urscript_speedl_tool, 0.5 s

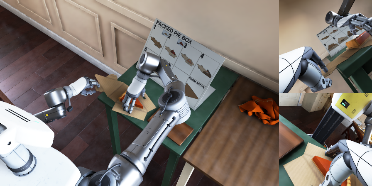R -2 1046 730, -2 100 -2, -62 -3 -78, 104, tips 9 -10 133, 25 112 135, 6 112 136, -11 113 131. L -221 1054 825, 50 77 41, -59 64 -49, 10, tips 15 -32 134, 17 -69 135, 7 -47 80, -11 -44 71. Camera 1060, 1 80 60, 100 -1 0

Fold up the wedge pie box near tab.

speedl(in_tool([0.000, 0.000, 0.000, 0.00, 0.00, 0.00]), a=5) # right
rq_move(0) # right
set_thumb([0.000, 0.000, 0.000]) # right
set_index([0.000, 0.000, 0.000]) # right
set_middle([0.000, 0.001, -0.002]) # right
set_ring([0.000, 0.000, 0.000]) # right
speedl(in_tool([0.002, -0.004, 0.003, 0.00, -0.01, -0.02]), a=5) # left
rq_move(234) # left
set_thumb([0.000, -0.007, 0.000]) # left
set_index([-0.001, 0.006, 0.000]) # left
set_middle([0.000, 0.000, 0.000]) # left
set_ring([0.000, 0.000, 0.000]) # left
